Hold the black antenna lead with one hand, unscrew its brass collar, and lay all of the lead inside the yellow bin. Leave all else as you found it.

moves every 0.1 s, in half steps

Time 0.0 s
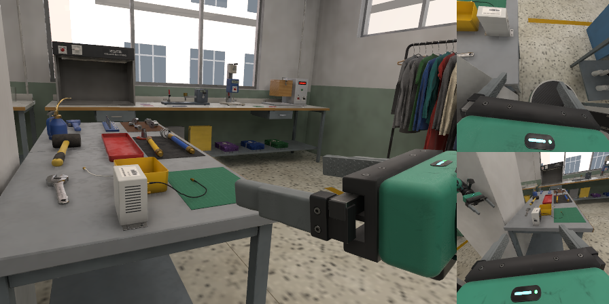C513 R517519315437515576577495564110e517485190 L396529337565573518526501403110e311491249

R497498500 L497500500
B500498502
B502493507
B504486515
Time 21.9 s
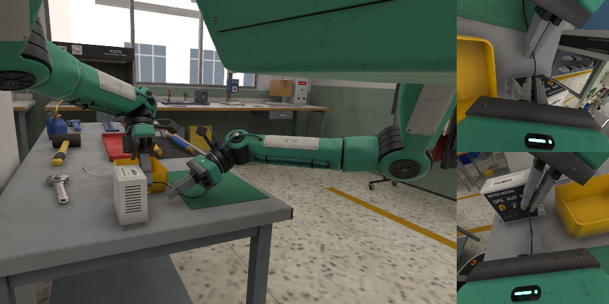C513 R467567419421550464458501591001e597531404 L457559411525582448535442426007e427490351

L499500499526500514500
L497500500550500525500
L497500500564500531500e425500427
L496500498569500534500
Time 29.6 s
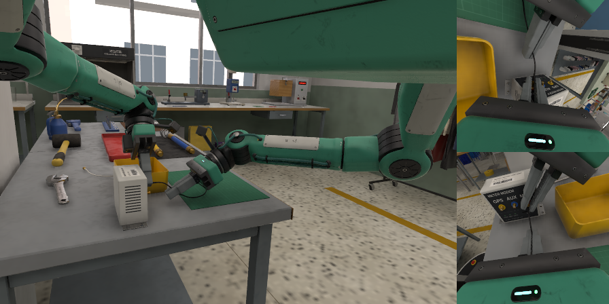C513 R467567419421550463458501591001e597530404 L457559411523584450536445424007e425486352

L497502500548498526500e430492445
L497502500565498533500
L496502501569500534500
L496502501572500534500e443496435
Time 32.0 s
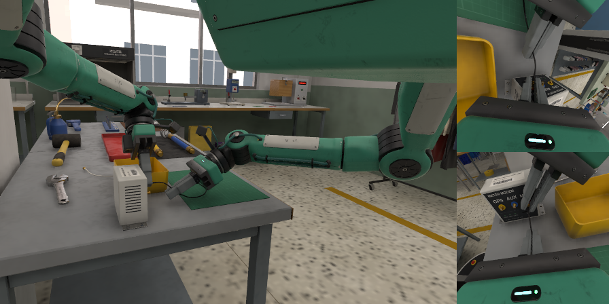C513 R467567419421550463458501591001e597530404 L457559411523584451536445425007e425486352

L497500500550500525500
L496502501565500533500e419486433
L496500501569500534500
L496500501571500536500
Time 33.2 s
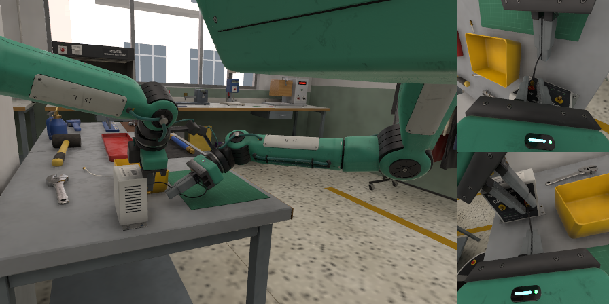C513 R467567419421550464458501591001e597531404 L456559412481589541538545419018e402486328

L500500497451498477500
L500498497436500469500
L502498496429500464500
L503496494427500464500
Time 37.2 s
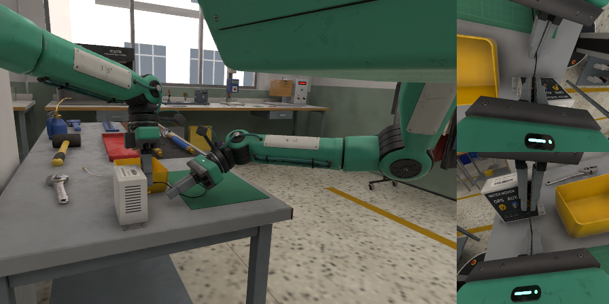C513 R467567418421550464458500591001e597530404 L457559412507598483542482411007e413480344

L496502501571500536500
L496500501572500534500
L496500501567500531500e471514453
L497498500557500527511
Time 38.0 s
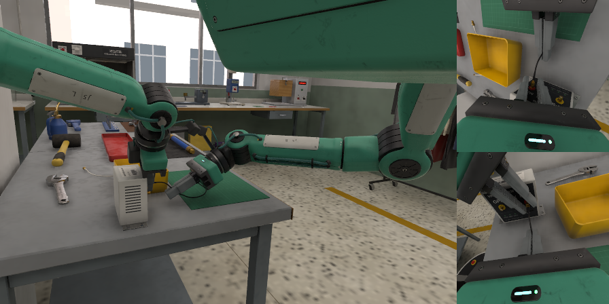C513 R467567419421550464458501591001e596530404 L456559413479588544538548421018e402481330

L502500496475500488500
L499500496450498475500
L500498497435498467500
L504498496429500464500
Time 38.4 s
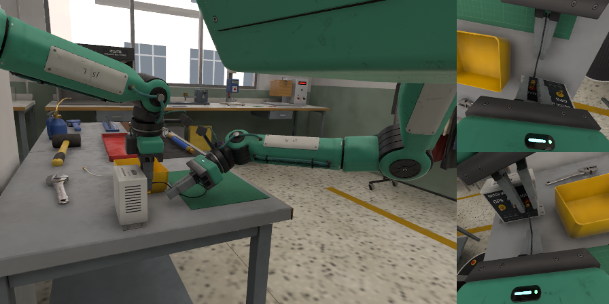C513 R467567419421550464458501591001e597530404 L456560412496600508543509410018e404477336

L504496496427500464500
L503496494427500464500
L505496493432500464500
L506494495442500469482
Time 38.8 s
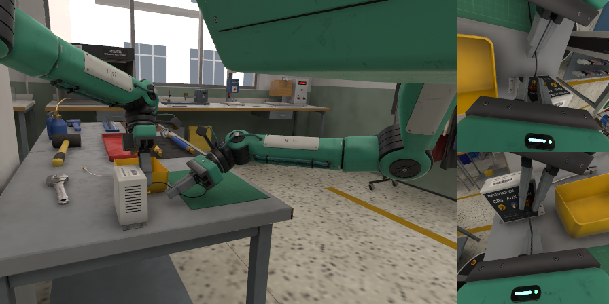C513 R467567419421550464458501591001e597530404 L457559412521588457538452421018e418480349

L504496496465500483500
hold
hold
L499498499506500503500
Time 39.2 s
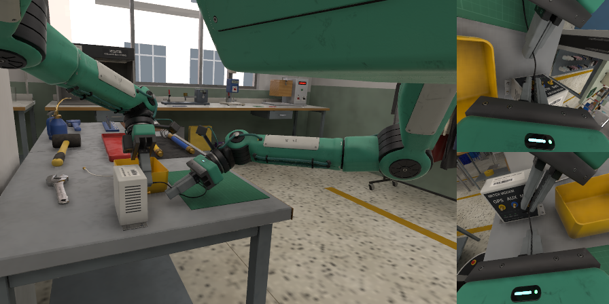C513 R467567419421550464458501591001e597530404 L457559411525582448535443426007e425482354

L499500499526500514500
L497502500550498525500
L496502501565498533500
L496502501569500534500e432482438
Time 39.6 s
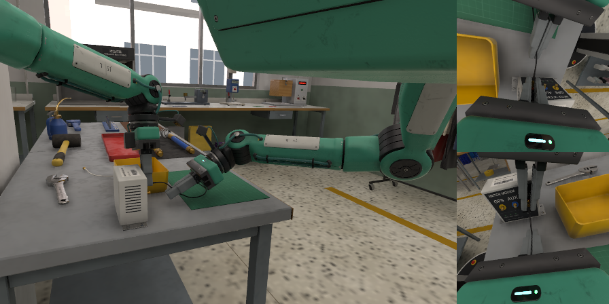C513 R467567418421550464458500591001e597530404 L457559412507598484543482411007e412477345

L496500501571500536500
L496500501569500534500
L496500501567500531500
L497498500557500527511
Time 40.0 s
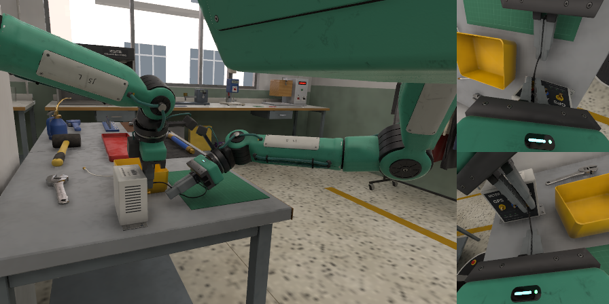C513 R467567419421550464458501591001e596530404 L456559413483592535539539417007e403476334

L499498499533500516500
L500498497513500505500
hold
L500500497494500497500
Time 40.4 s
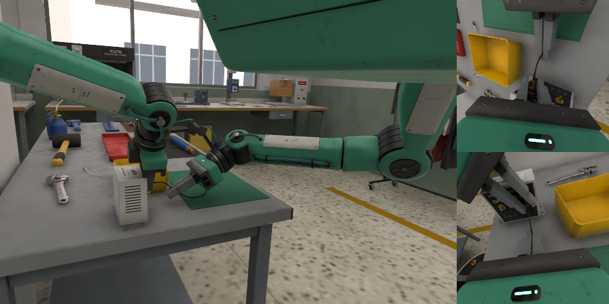C513 R467567419421550464458501591001e596530404 L456559413479587544538548421018e402479331

L500502497474498489500
L500500497450498478500
L500498497436500469500
L503498494429500464500
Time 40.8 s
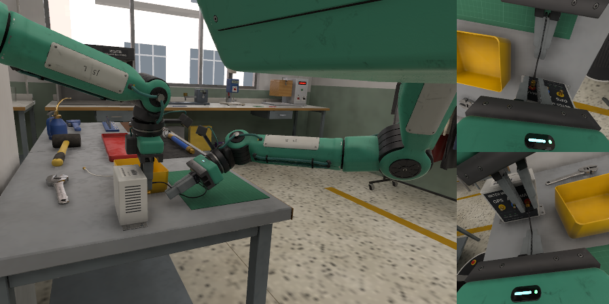C513 R467567419421550464458501591001e596530404 L456560412495600508543509410018e404474337

L504496496427498464500
L506496495428498463500
L506496495432500464500
L505496493440500470482
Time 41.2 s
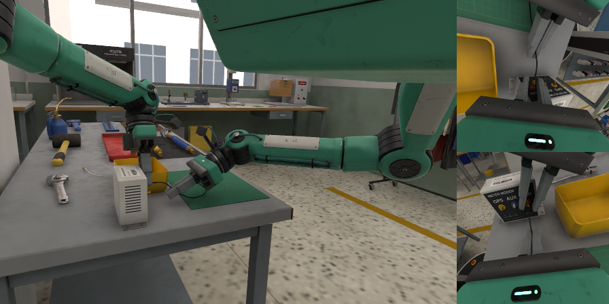C513 R467567419421550464458501591001e597530404 L457559412520588457538452421018e417478350

L504494496464500481500
hold
hold
L499500499507500505500
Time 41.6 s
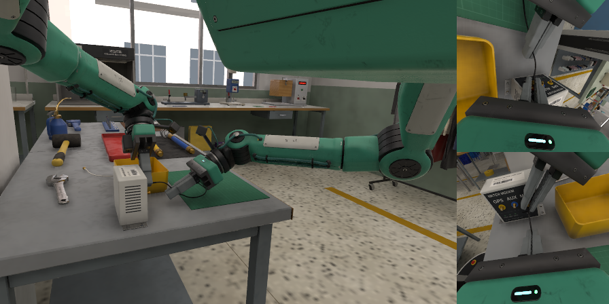C513 R467567419421550464458501591001e597530404 L457559411525582448535442426007e425481355

L499500499526500514500
L497502500550500525500
L496502501565500533500
L496502501569500534500e431474439
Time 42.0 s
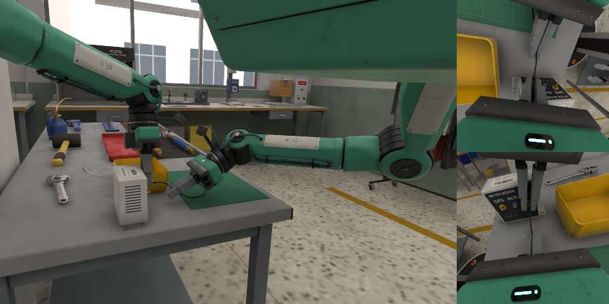C513 R467567418421550464458500591001e597530404 L457559412507598484542482411007e412475346

L496502501572500534500
L496500501571500533500
L496500501567500531500
L496500501557500527511
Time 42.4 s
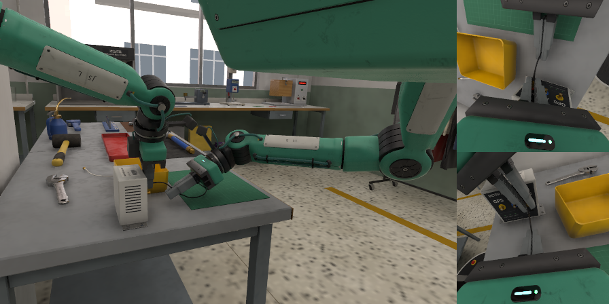C513 R467567419421550464458501591001e596530404 L456559413483592535539539417008e403473336

L497498500533500516500
hold
L501498499501498501500
L502500496496498498500
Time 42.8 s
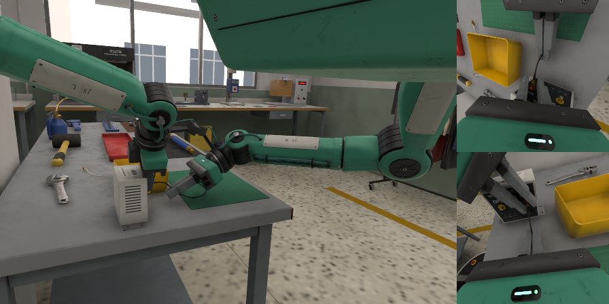C513 R467567419421550464458501591001e596530404 L456559413479588543538548421018e402476334

L502500496475500488500
L499500496451500477500
L500498497436500469500
L503498497429498464500
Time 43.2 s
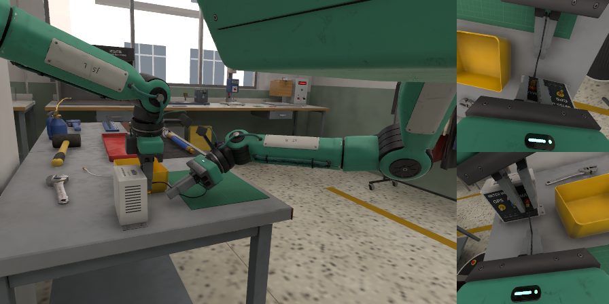C513 R467567419421550464458501591001e596530404 L456560412495600508543509410018e404472338

L504496496428498463500
L505496493428500463500
L505496493432500464500
L506496495440500470482
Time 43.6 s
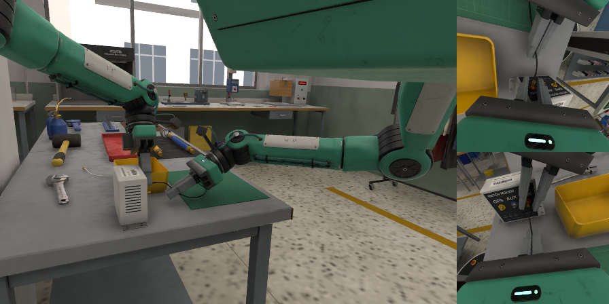C513 R467567419421550464458501591001e597530404 L456559412521588457538453421018e417476350

L504496496464500481500
hold
L497498494
hold
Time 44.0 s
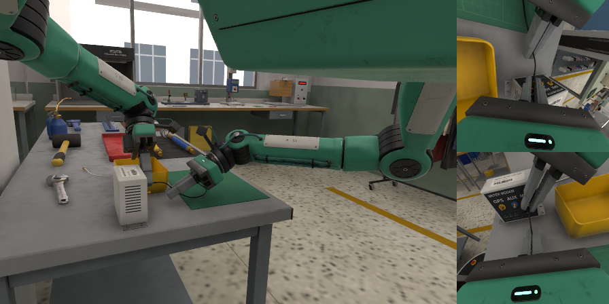C513 R467567419421550464458500591001e597530404 L457559412525582448535443426008e425479355

hold
L497500497503500503500
L496502498525500515500
L494502500548500526500
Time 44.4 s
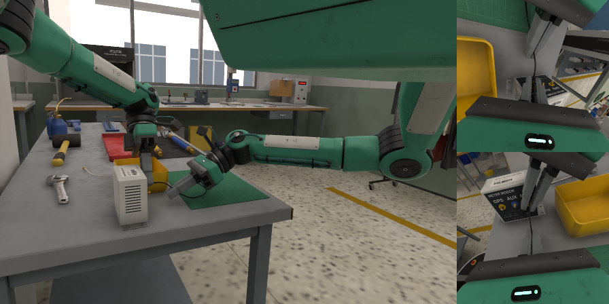C513 R467567419421550463458501591001e596530404 L457559412519589459539455420007e422478353

L494502500565500533500e416468438
R499498499 L493502501571500536500
L493502501572500534500
L493502501571500533500
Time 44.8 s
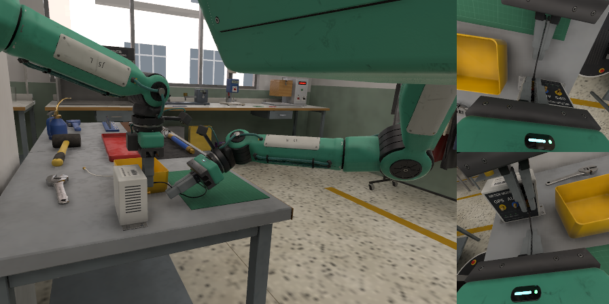C513 R467566419421550464458500591001e597531404 L457559412495599511543512410007e406471341

L493500501568500533500
L494500500558500528511
L496500498533500516500
L497500497
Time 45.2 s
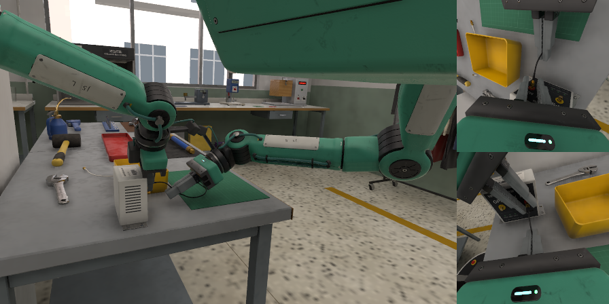C513 R467567419421550463458501591001e597531404 L456559413479588543538548421018e402473335

L501496499501500501500
hold
hold
hold
hold
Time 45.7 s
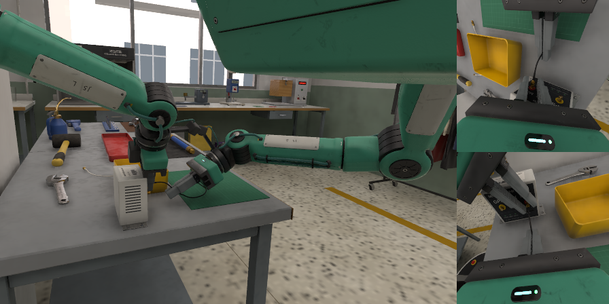C513 R467566419421550464458501591001e597531404 L456559413479587544537548421018e402473335

L500500497475500488500
L500502497450498475500
L501498499435498467500
L504498496429500464500e535504541
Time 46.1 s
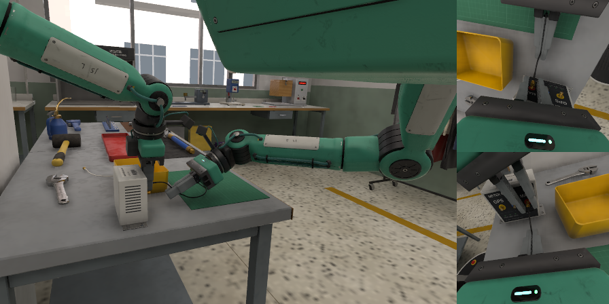C513 R467567419421550464458501591001e597531404 L456560412492599514543516411018e404469340

L503496494427500464500
L505498493425500463500
L506496495432498464500
L506496495442498469482
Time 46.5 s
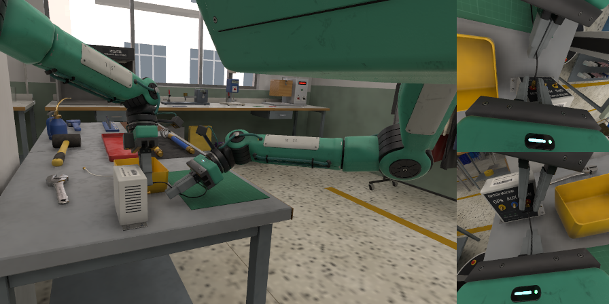C513 R467567419421550464458501591001e597530404 L457559412518591462539458418018e418475351

L503496494465500483500
L500496497489500494500
hold
L499498499506500503500
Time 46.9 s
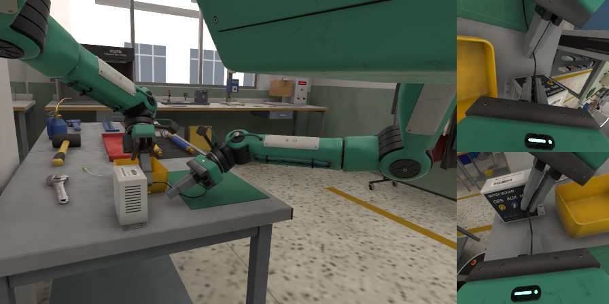C513 R467567419421550464458501591001e597530404 L457559411526581448535442427007e425479355

L497500500528500515500
L496500501550500528500
L496502501565500533500
L494500503569500534500
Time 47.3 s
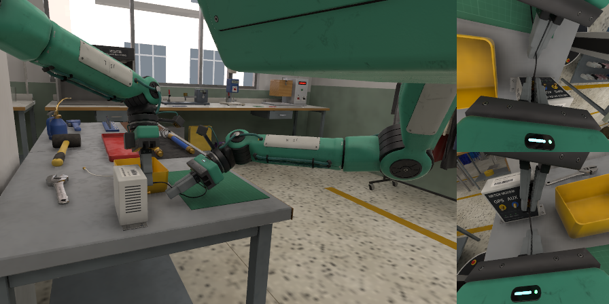C513 R467566418421550464458500591001e597530404 L457559412510597477542475413007e412472347

L494500503572500534500e447468454
L494500503572500534500
L496500501567500531500
L496498501557500527511
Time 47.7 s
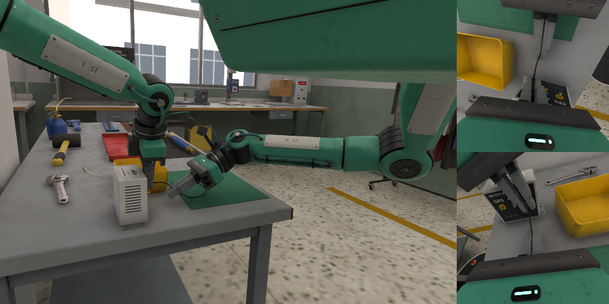C513 R467566419421550464458500591001e597530404 L457559413486594529540533415007e403467339

L499498501535500517500
L500500497513500505500
hold
L502498496496500498500
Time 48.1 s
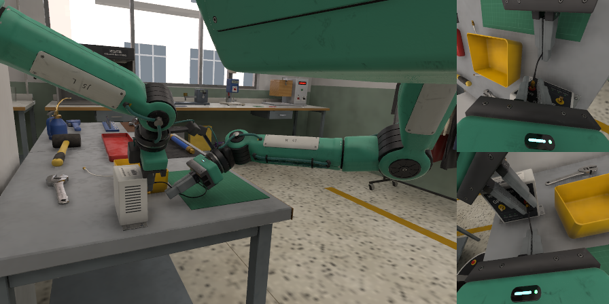C513 R467567419421550463458501591001e597530404 L456559413479587544538549421018e402470337

L500498497475500488500
L500500497451498477500
L500498497436498469500
L502498496429500464500e532508535
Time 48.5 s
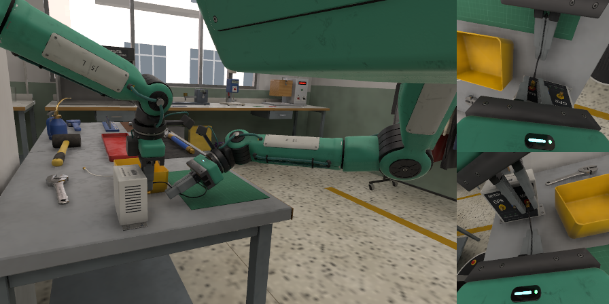C513 R467567419421550464458501591001e597530404 L456560413492599515543517411018e405466342

L503496494425500463500
L506498492425500463500
L507496493432500464500
L506496495442498469482
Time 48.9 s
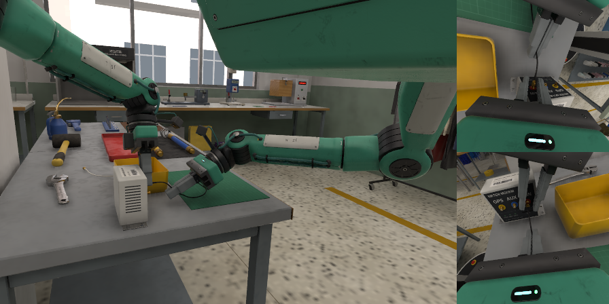C513 R467567419421550464458501591001e597530404 L457559412518591462539458418018e418473352

L503496494465500483500
L500496497489500494500
hold
L499500499507500505500
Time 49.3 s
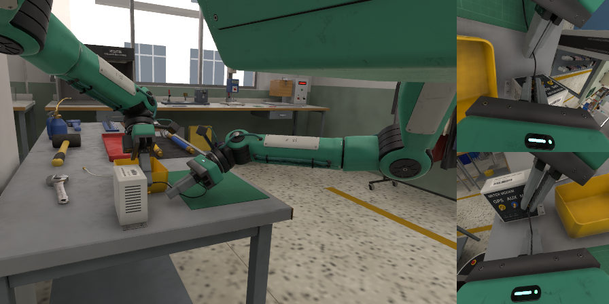C513 R467567419421550464458501591001e597530404 L457559411526581447535442427007e425477356

L497500500528500515500
L497502503550500525500
L497502503565500533500
L496502504571500536500
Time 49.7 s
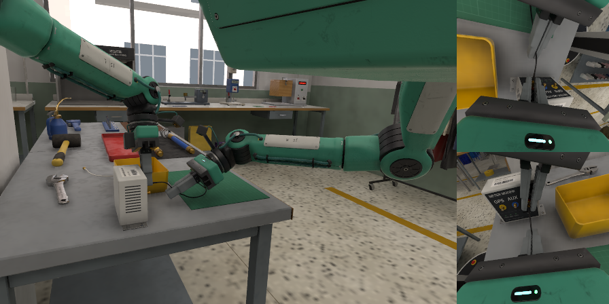C513 R467566418421550464458500591001e597530404 L457559412510597477542474413007e413470348

L496502504572500534500
L494500503571500533500e463478466
L496500501567500531500
L499500501557500527511
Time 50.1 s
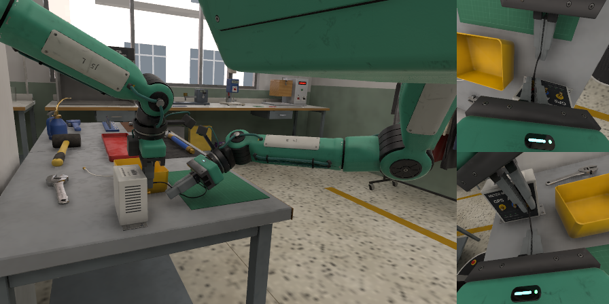C513 R467567419421550464458501591001e596530404 L457559413485594530540533415007e404464341

L499500501533500516500
L500500497511500503500
hold
L502498496496498498500
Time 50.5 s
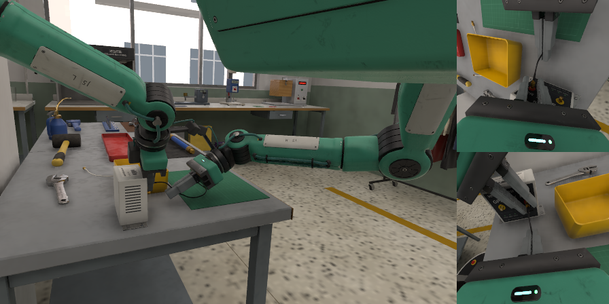C513 R467567419421550464458501591001e597530404 L456559413479588544538548421018e403467339

L500500497474498489500
L500500497451500477500
L500498497439500469500
L502496496432500467500
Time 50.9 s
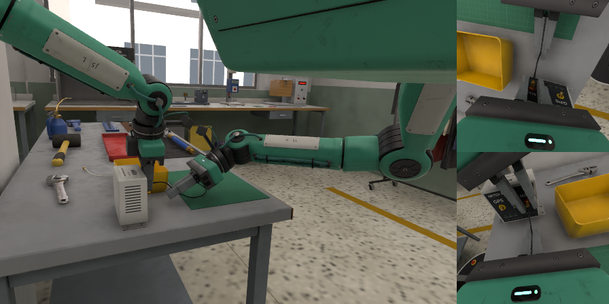C513 R467567419421550464458501591001e597530404 L456560413492599515543517411018e405463343

L503496494429500464500
L507498493428498463500
L506498492429498464500
L506496495439500469482
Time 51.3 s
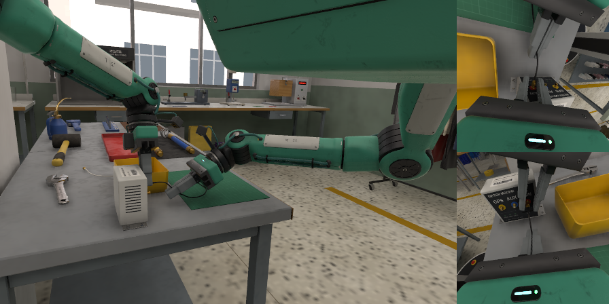C513 R467567419421550464458501591001e597530404 L456559412517591463540459418018e417471353

L504494496463500480500
hold
hold
L499498499506500503500
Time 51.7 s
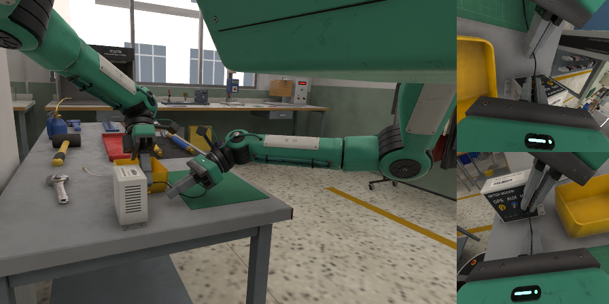C513 R467567419421550464458501591001e597530404 L457559411525581448535442427007e425475357

L497500500523500514500
R501498499 L496502501547500525500
L494502503565500533500
L494502503571500536500e431452449
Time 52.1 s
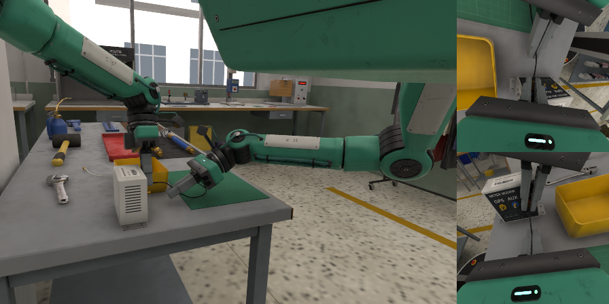C513 R467566419421550464458500591001e597530404 L457559412511596475542473413007e413467350

L494500503572500534500
L494500503569500534500
L496500501565500533500
L496500501561500528511
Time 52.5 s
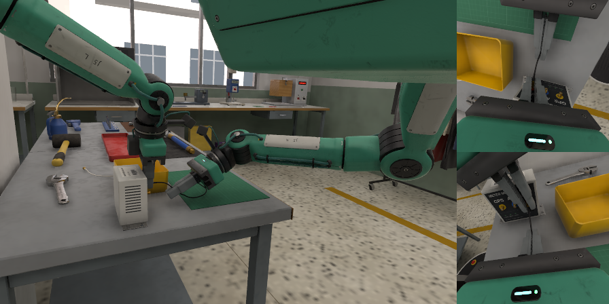C513 R467566419421550464458500591001e597530404 L457559413486595527541531414007e405461343

L499498501540500517500
hold
L502498496483500491500
L502500493456500478500
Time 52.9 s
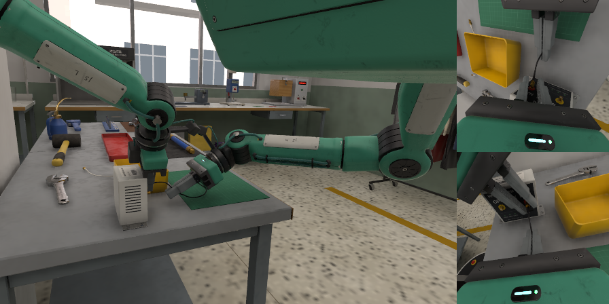C513 R467567419421550464458501591001e597530404 L456559413481590539539543419018e404462342

L502498496436500469500e515492519
L503498497429498464500
L505498493427498461500
L506496495428500463500
